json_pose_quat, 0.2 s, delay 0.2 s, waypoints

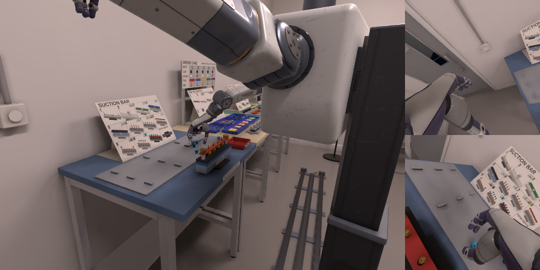R 530 -120 939, -1 3 -100, 81 58 1, 38, tips 14 20 125, 24 74 125, 7 74 125, -10 40 66, -21 39 60. L 353 353 1378, 0 0 -100, -88 -48 0, 96, tips 15 12 123, 21 -106 124, 4 -106 125, -13 -107 122, -28 -104 102. Base. Camera -115 624 1257, 62 -74 -28, -77 -64 1
{"right": {"position": [0.530, -0.120, 0.939], "rotation": [0.013, -0.457, -0.889, -0.010], "gripper": 0.038, "thumb": [0.014, 0.020, 0.125], "index": [0.024, 0.074, 0.125], "middle": [0.007, 0.074, 0.125], "ring": [-0.010, 0.040, 0.066], "little": [-0.021, 0.039, 0.060]}, "left": {"position": [0.353, 0.353, 1.378], "rotation": [0.000, 0.860, -0.510, 0.002], "gripper": 0.096, "thumb": [0.015, 0.012, 0.123], "index": [0.021, -0.106, 0.124], "middle": [0.004, -0.106, 0.125], "ring": [-0.013, -0.107, 0.122], "little": [-0.028, -0.104, 0.102]}, "base": [0.000, 0.000, 0.000]}

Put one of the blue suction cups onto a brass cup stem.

{"right": {"position": [0.569, -0.155, 0.905], "rotation": [-0.003, -0.516, -0.857, -0.011], "gripper": 0.039, "middle": [0.007, 0.074, 0.126], "ring": [-0.010, 0.040, 0.067]}, "left": {"position": [0.354, 0.354, 1.379], "rotation": [0.003, 0.858, -0.514, 0.001]}, "base": [0.000, -0.001, 0.000]}
